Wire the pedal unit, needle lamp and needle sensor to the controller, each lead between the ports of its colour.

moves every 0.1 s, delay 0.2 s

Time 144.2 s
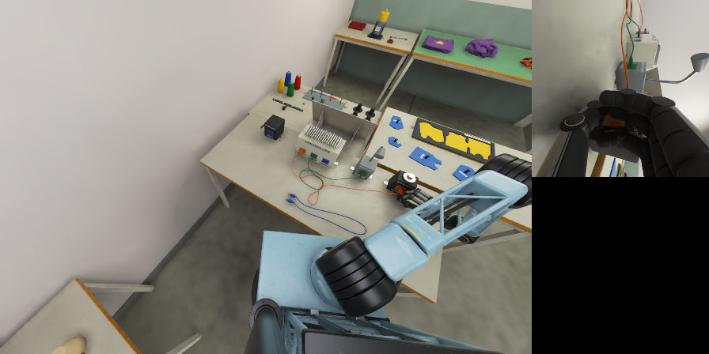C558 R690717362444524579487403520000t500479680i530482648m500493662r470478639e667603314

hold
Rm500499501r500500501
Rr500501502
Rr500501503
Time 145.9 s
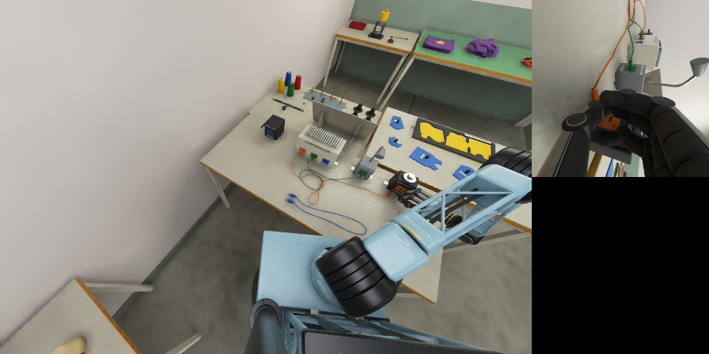C558 R686713358447530579481405523000t500481679i530482648m500497665r470480641e663594315

R486467479493499490500
R489472483495499492500
R494483491497499496500
R498494497
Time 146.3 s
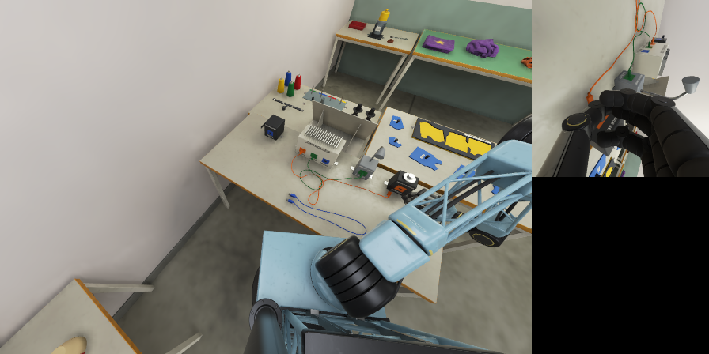C558 R680699348453547575465412533000t500481679i530482648m500497665r470478639e653570318

R500500500
hold
Rt500495497i500528524m500520507r500523526
Rt500471498i500611529m500543513r500600542
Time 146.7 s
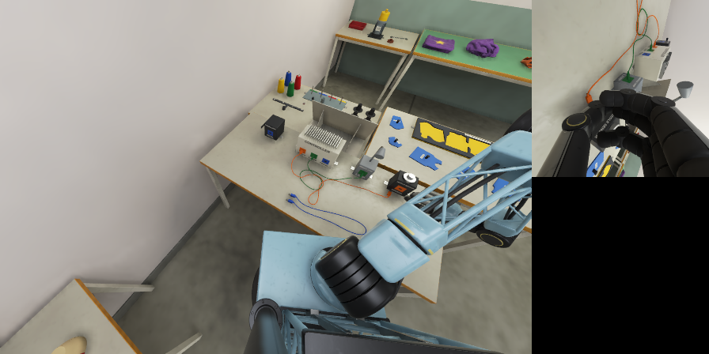C558 R679695346455550573462414535000t500481679i530482648m500497665r470478639e649564317

Rt500468499i500638505m500550512r500643513
Rt500466499i500611484m500537507
Rt500474498m500527501
Rt500484496m500519499
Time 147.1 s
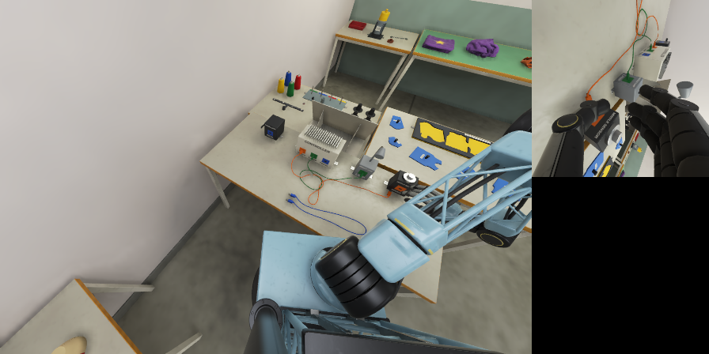C558 R679695346454550573462414535046t500463679i530571683m500532677r470560685e649565318

Rt500486498i500505495m500517499
Rt500486498m500514499r500502498
Ri500502498m500512500
Rt500487500i500505496m500512500
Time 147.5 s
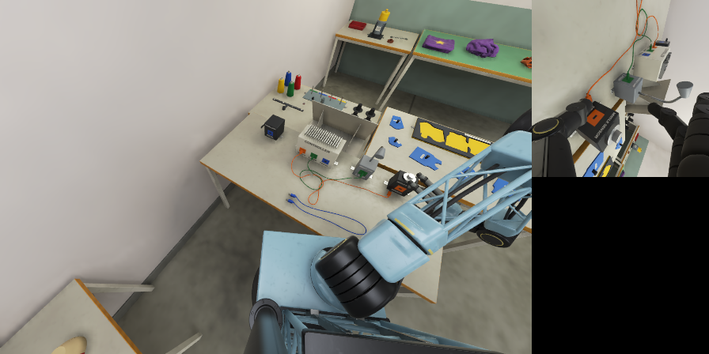C558 R679695346454550573462414535104t500436677i530622659m500563678r470624658e649565318

R499500501499500499500t500500501i500504496m500497500
R498502504496499495500t500515500m500490500
R497504509492498490500
R497506510490498488500t500511499m500491500
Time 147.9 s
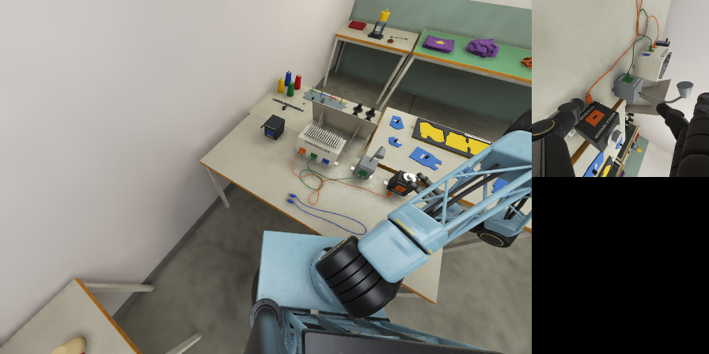C558 R679695346455551573462415535125t500425676i530624658m500573678r470624657e649564318

R497505509490498487500m500491500
R498505507491498487500m500489500
R497504508491497487500t500503500m500488500
R497505508491498487500t500507500m500488497
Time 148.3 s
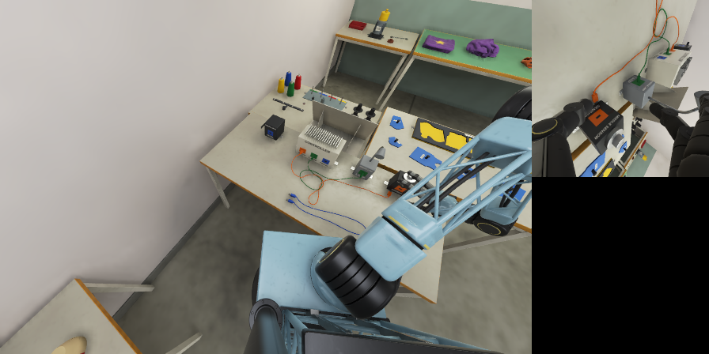C558 R678698349462566565448427544096t500440676i530624657m500560678r470625657e640558325

R497505507491498486500t500509500m500488492
R498504507492498486500t500509500m500489487
R498504507492498486500t500508496m500490485
R498505507492498486500t500509491m500490489
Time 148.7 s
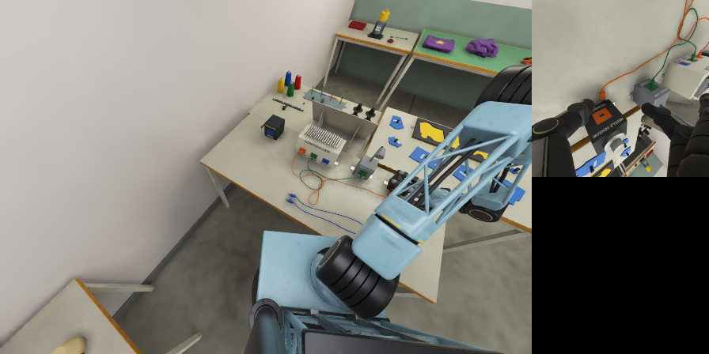C558 R677700352476581553432446550072t500447676i530624657m500542673r470625657e626551333

R498506507493498486500t500511486m500490494
R498506508493498486500t500511485m500490499
R499506508493498485500t500511489m500495500
R499507509494498485500t500508494m500495500
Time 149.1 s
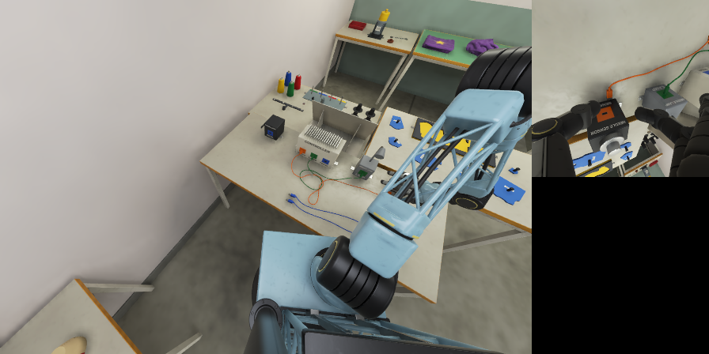C558 R677703355491589544422466553047t500459666i530624657m500530660r470625657e615547339

R499508510494498486500t500506499m500496500
R502511513496498490500t500504501m500496500e487503511
R504513516498499494500t500504501
R504510511499500497500t500505501
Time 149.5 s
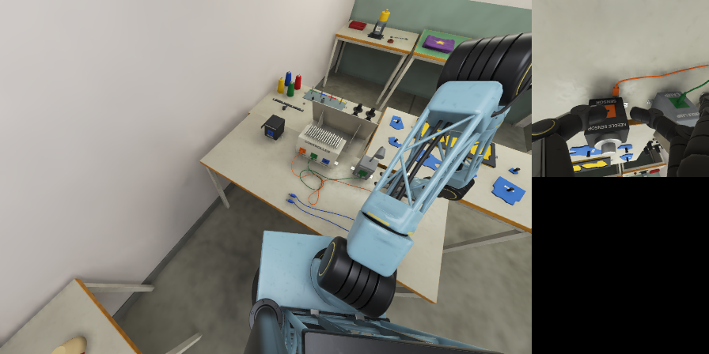C558 R677706359509593536416488552031t500469657i530624657m500523660r470625657e607547344

Rt500503499i500500501m500496498r500499501
Rt500510496i500496504m500485493r500495504
Rt500502500i500500501m500501500r500501500
R501503501t500503499i500499501m500497499r500499500
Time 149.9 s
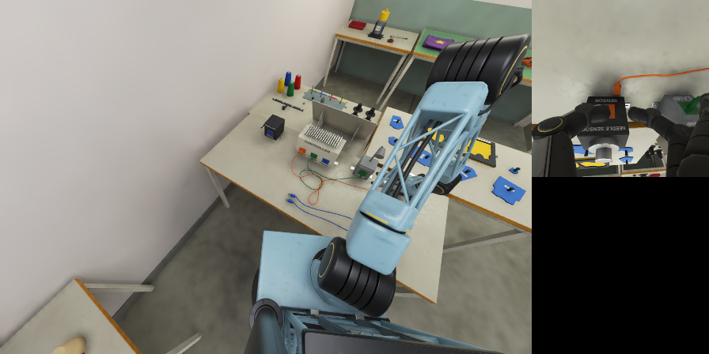C558 R679709363512593535415492552023t500473658i530625657m500520659r470624657e607548346

R501516503t500499502i500502498m500508504r500503498
R501532506
R501543507i500503497
R502544505
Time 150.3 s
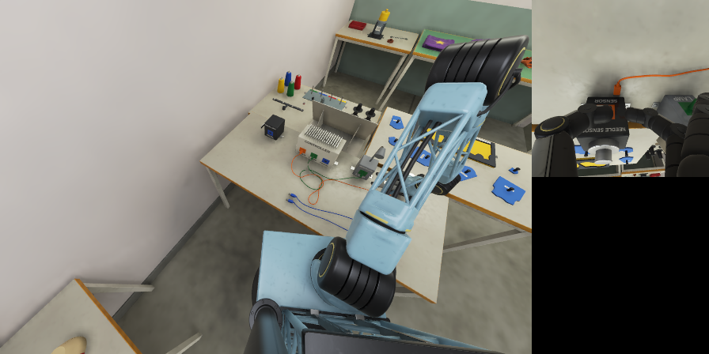C558 R679712363512593535415492552017t500477657i530622659m500517658r470623658e608550347

R500535502
R500524501
R499512500r500501499
hold
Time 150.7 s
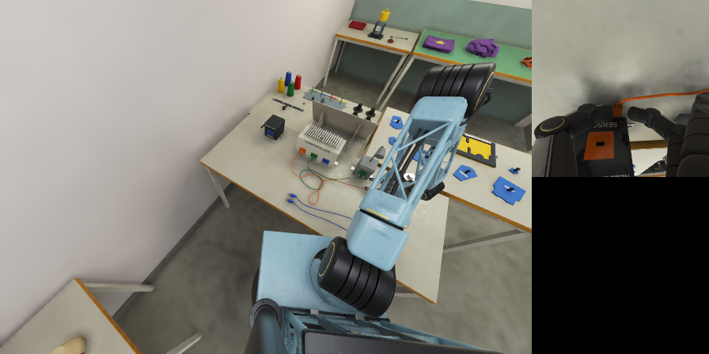C558 R679730365512593534415491552022t500476658i530622659m500521660r470624658e614566354

Rt500498502i500504496
Ri500505495r500502498
hold
R498503499t500497503i500505494
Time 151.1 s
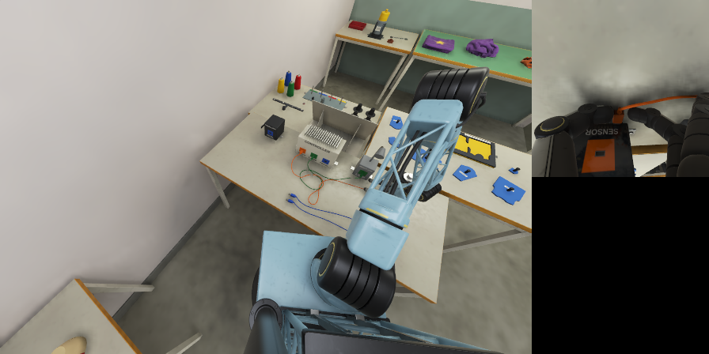C558 R680731365512593535415492552020t500478656i530623659m500521660r470623658e614567354

Rt500497504i500505494
R498503498
Rt500497504i500504497
R498503499t500496504i500503497
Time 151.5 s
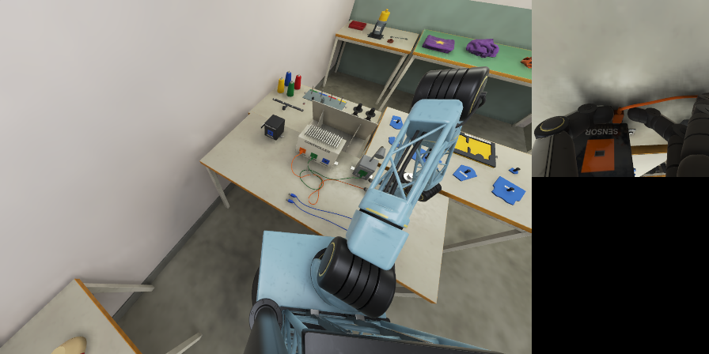C558 R680731365513593534415492552021t500477657i530624658m500521660r470623659e614566355

Ri500501499
Ri500499501
hold
R499503499
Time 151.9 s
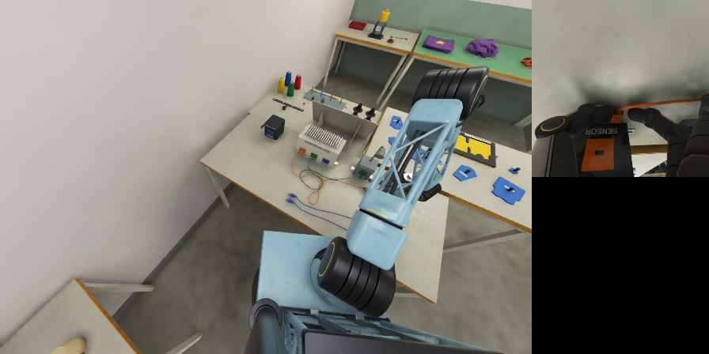C558 R679731365513593534415492552021t500477658i530626656m500521660r470623659e614566355

R500500499500503501500t500496504
R500499499500506501500
R500500498501508500500t500496503
R499502498501507500500
R499504498
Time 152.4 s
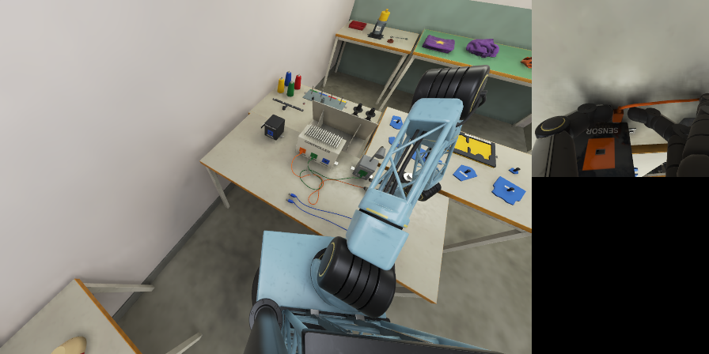C558 R679730365514593534418492556022t500476659i530625657m500521660r470623659e613565354

R499505499t500497501
hold
hold
hold
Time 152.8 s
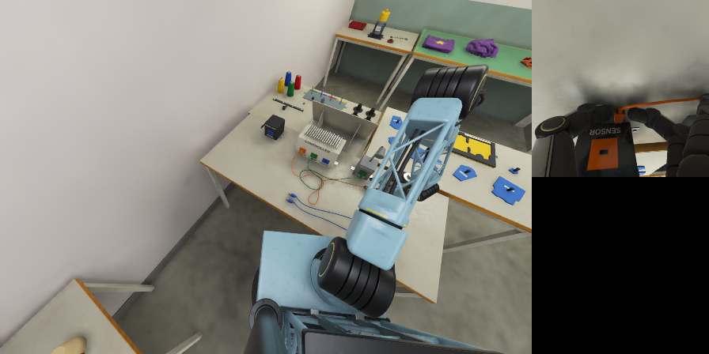C558 R680730365516593533420492560022t500476658i530625657m500521660r470623659e613566355

R500501499502501503500
R501499499503501505500
R500499499t500498502
R499500499
